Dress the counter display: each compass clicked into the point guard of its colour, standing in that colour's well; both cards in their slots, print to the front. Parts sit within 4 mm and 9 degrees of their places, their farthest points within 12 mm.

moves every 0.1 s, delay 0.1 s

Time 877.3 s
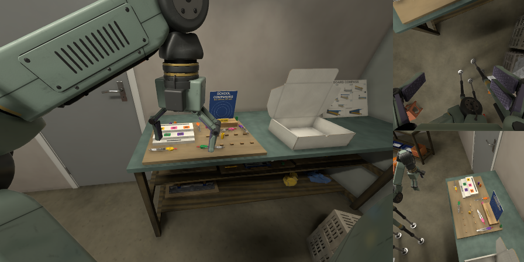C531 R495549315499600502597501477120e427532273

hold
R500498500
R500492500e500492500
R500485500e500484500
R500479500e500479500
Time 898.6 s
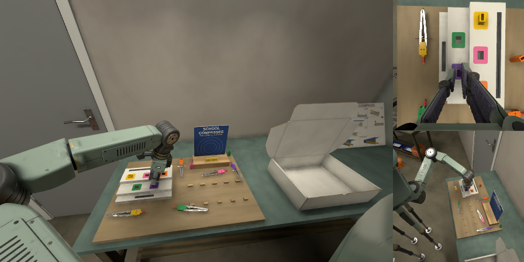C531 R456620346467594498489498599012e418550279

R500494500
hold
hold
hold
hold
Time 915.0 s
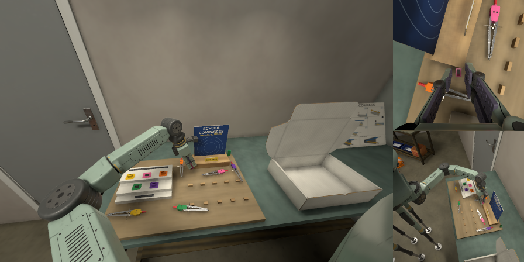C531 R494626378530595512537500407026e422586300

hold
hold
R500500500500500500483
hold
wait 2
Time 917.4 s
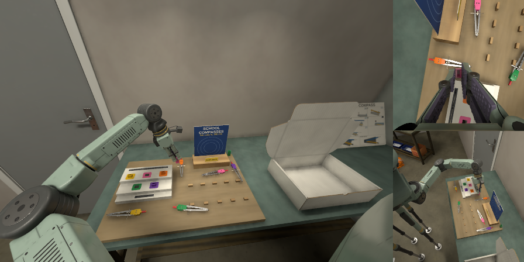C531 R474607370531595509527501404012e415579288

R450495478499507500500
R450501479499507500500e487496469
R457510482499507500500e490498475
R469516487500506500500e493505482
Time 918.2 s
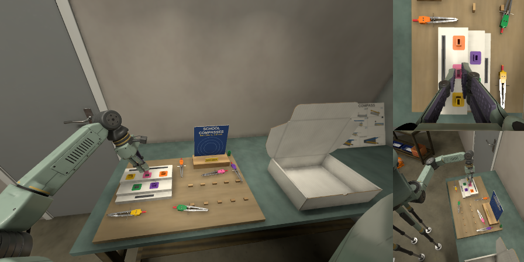C531 R443612356532595504511500401012e406582270

hold
R500500500
hold
R499501500
R499502500
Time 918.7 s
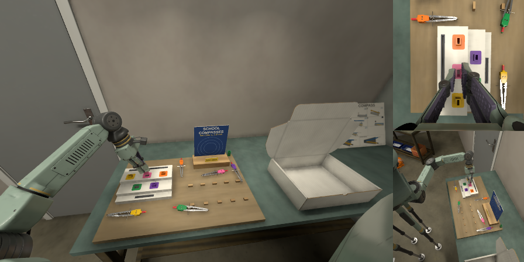C531 R443613356532595504511500401012e406582270

R500504500
R500505500
R500505500
R500505500
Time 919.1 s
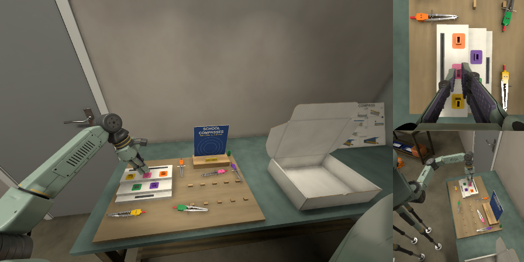C531 R443614356532595504511500401012e406583270

R500505500
R500505500
R500505500
R500505500
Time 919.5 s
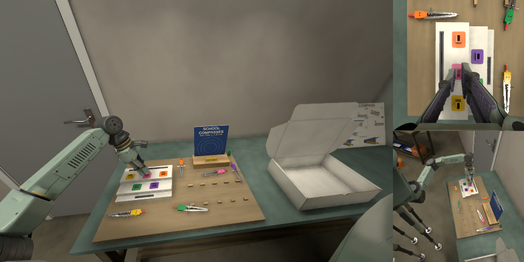C531 R443617356532595504511500401012e406584269

R500505500
R500505500
R500505500
R500505500
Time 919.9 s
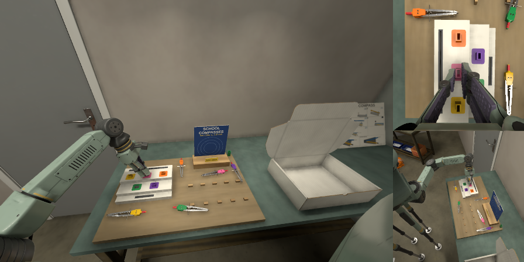C531 R443619356532595504511500401012e406585269

hold
R500501500
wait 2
R500500500500500500510
R500500500500500500505
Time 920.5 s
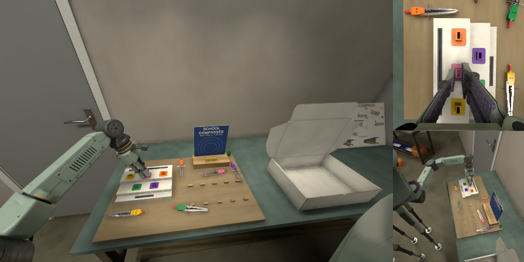C531 R443620356532595504511500401012e406586269

hold
hold
hold
hold
R500494500500500500509
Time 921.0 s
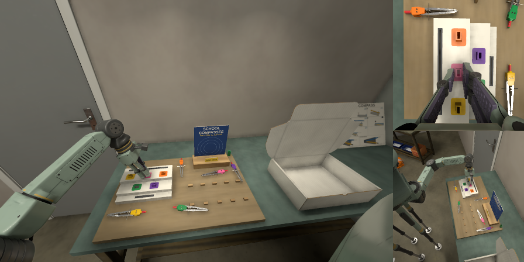C531 R443620356532595504511500401017e406586269

R501486500
R508476501
R517469502
R530465506
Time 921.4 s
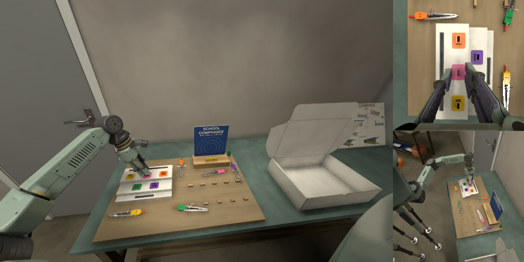C531 R444614357532595504511500401026e406583270

R542464511
R548466515500500499500
R550468518
R550470521
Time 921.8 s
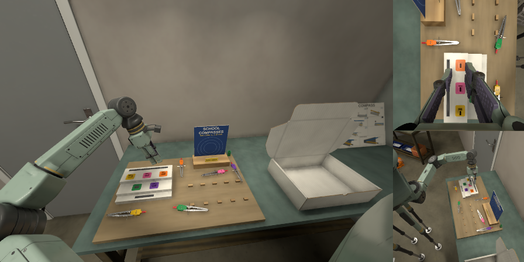C531 R460599361532595504511500401026e411573279

R550470523
R550471525
R549473526
R548475527
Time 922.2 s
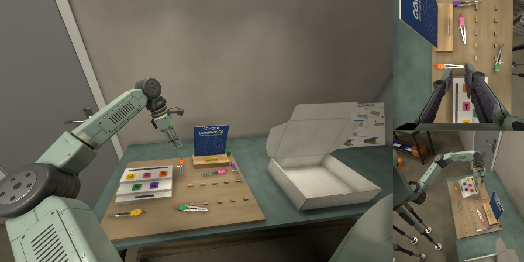C531 R482586370532595503511500401026e423563295

R548475529501500499500
R548476531
R548479533501500499500
R542486533
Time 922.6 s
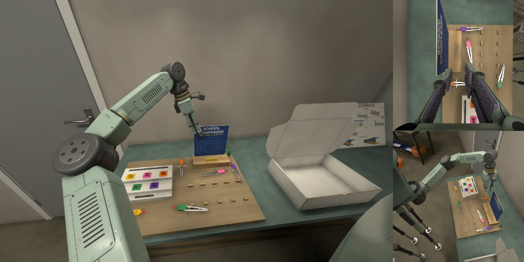C531 R504574383533594503511499401026e442555310

R535493530
R522501521
R511508512
R502508505
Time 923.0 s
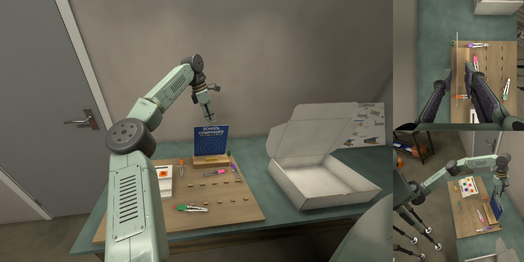C531 R519570395534594503511499401026e462552320

hold
hold
hold
R499505500501500500500
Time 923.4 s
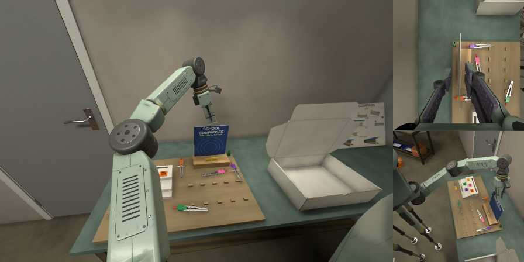C531 R520572396534594504511500401026e462553320

R500511499
R500519498501500500500
R500525498
R500528499
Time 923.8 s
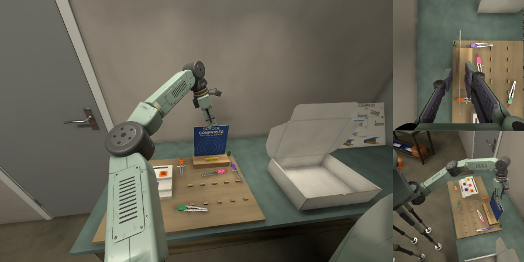C531 R520577395533594505511502401026e459555320

R500528500
R500526500
R500521500
R500515500
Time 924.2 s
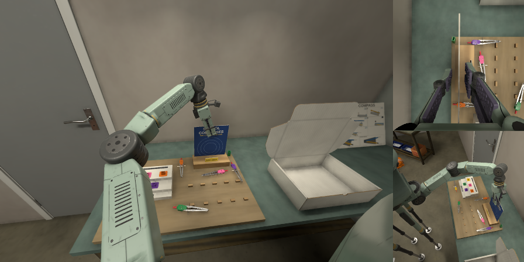C531 R520589395534594505511502401026e454561320

R500510500
R500505500
hold
hold
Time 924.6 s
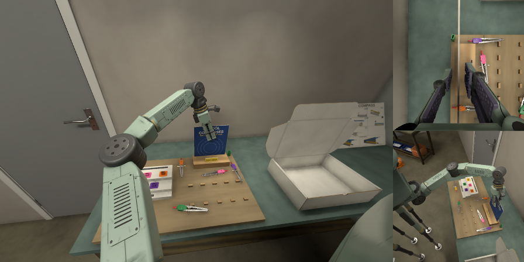C531 R520594395534594505511502401026e452564320

R500500500500500500474
hold
hold
hold
hold
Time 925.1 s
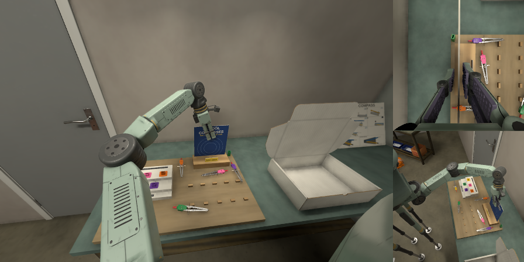C531 R520594395534594505511502401012e452564320

hold
hold
hold
hold
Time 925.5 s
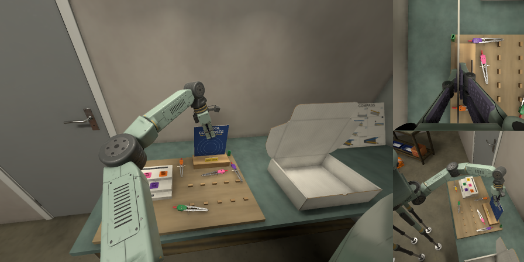C531 R520594395534594505511502401001e452564320

hold
hold
hold
R500493500
R500486500
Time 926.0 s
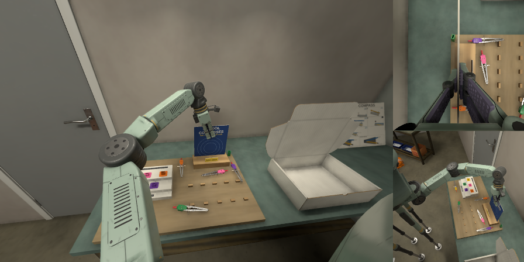C531 R520594395534594505511502401001e452564320

R500481500
R498479499
R491476496
R481474493500500499500
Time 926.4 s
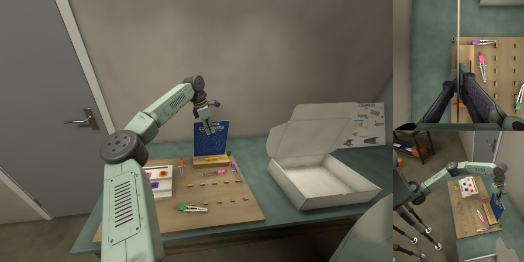C531 R520587395534594505511502401001e454560320

R465479487
R450484482500500499500
R443489479
R442492479499500499500
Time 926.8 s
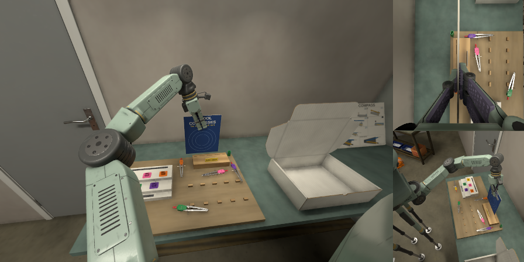C531 R505577390535594506511502401001e445557313

R441494478
R441495478
R441496478499501499500
R442497478
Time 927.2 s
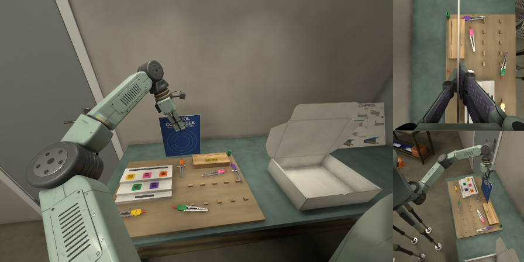C531 R479574380536593506512502401001e430558301

R442499479e479500472
R443501479499500500500e482494470
R448506480e484498473
R455511484499500499500e486506479
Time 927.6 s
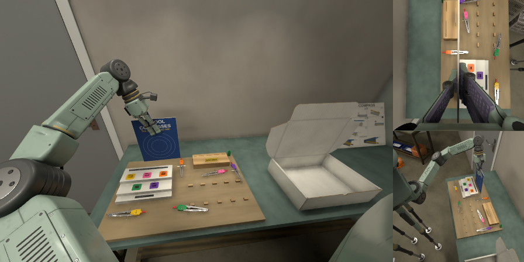C531 R454573371537593505511501401001e420558288

R471514490e490508487
R486513495e494503491
R497508499e498499495
hold
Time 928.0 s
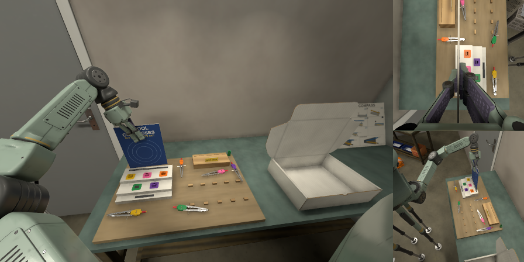C531 R441579366538592504511500401001e415560282

hold
hold
R500501500
R500502501500499500500
R500503501
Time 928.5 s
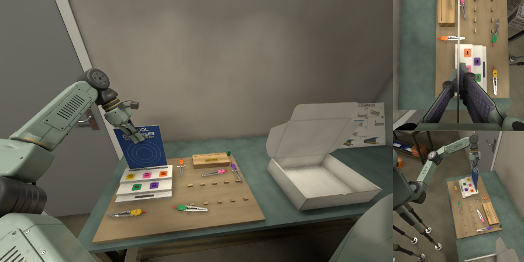C531 R440580366538593504511500401001e415560281

R500503500
R500502500
R500501500
hold
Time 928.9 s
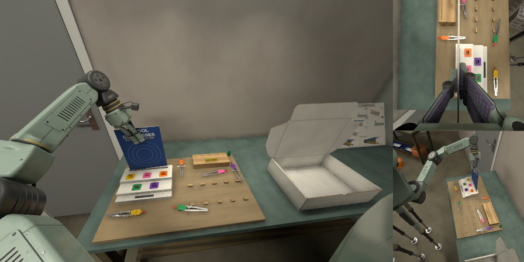C531 R440581366538593504512500401001e415560281

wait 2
R500501500
R500503500
R499504500
R497504500
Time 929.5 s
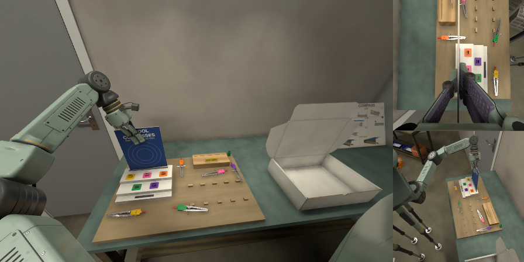C531 R440582367538593504511500401001e415561281

R497504500
R498504500
R500505500
R501504500
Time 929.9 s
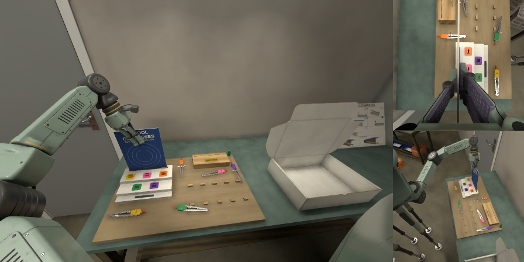C531 R439583367538592504511500401001e414562281

R501504500500500501500
R502504500
R503504500501500502500
R503504501501500503500
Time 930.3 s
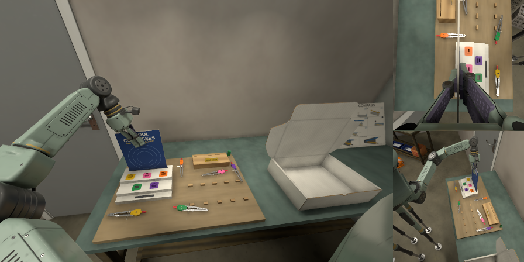C531 R440585366537593504512500401001e414563280

R503504501
R503505501501500502500
R502506501
R501505500
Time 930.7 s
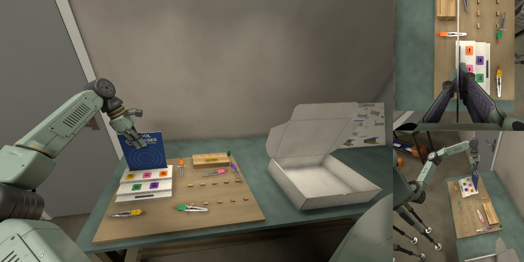C531 R441587367534594505511501401001e414563280

R500504500
hold
hold
R500502501500500500509
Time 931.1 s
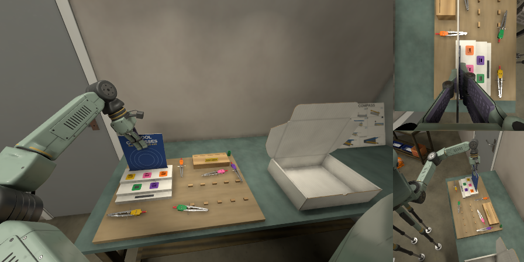C531 R442589367533594505511501401001e413563280

hold
hold
hold
hold
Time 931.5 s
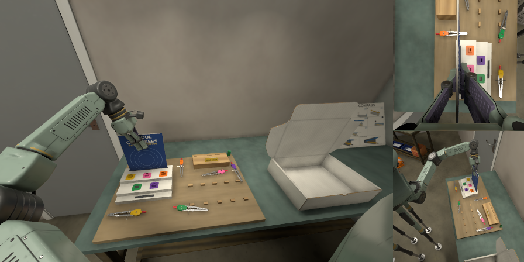C531 R442589367533594505511501401005e413564279

hold
hold
R500500500500500500511
hold
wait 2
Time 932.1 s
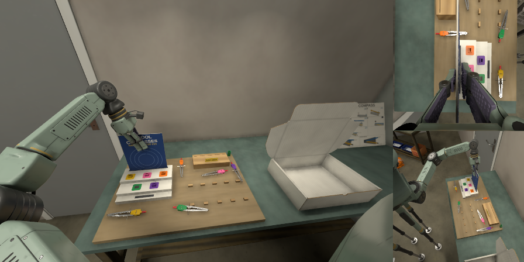C531 R442589367533594505511501401014e413564279

hold
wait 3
R500493500
R499486500
R500479500
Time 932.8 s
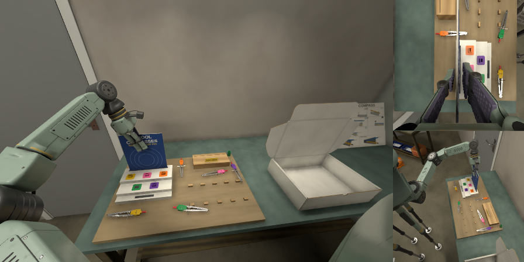C531 R442588367534594505511501401016e413563280

R501475500
R501473500
R500473500
R499473500
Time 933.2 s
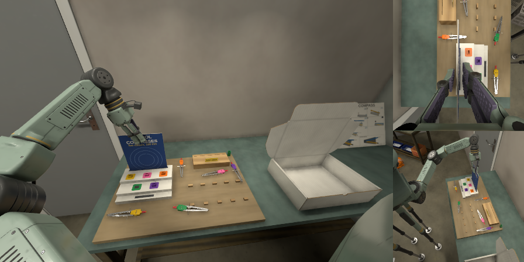C531 R442578367534594505511501401016e416558281

R501472500500499501500
R504469501498495501500
R508470503496489501500
R514482506494482502500
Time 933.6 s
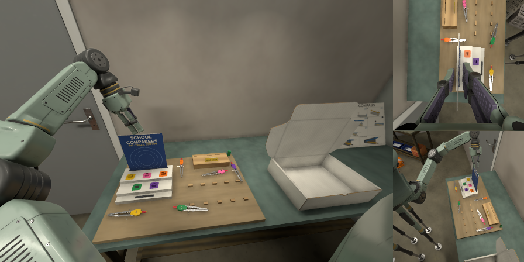C531 R442565367533594505515500401016e421551284

R519497507493477504500
R524505508493474504500
R527508509493474503500
R531510511493474503500
